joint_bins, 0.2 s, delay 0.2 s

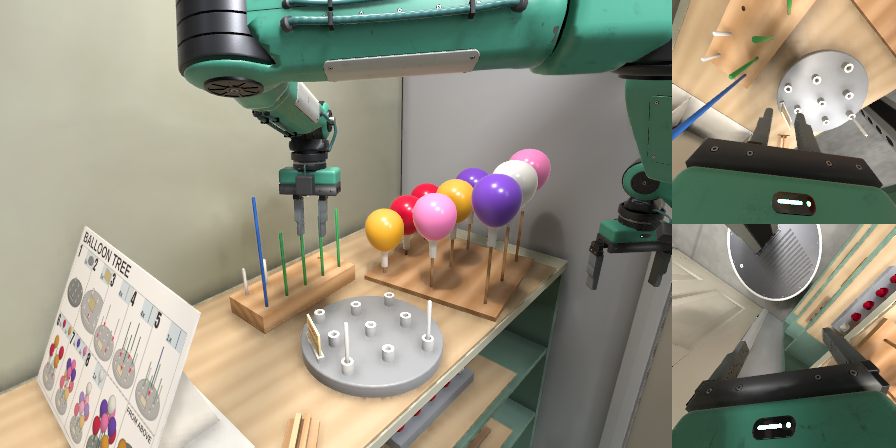R joints -36 -5 -28 136 -21 -104 46, 203 -99 122, 0 0 -100, 50 87 0, 110. L joints 90 58 -112 98 -94 75 -1, 556 389 235, -9 9 -99, -67 -74 -1, 33. Torso joints 889. Base. Camera -136 722 569, 80 -45 -39, -51 -86 -5

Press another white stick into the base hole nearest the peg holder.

128 128 128 128 128 128 128 255 124 111 131 91 133 133 96 76 128 128 128 128
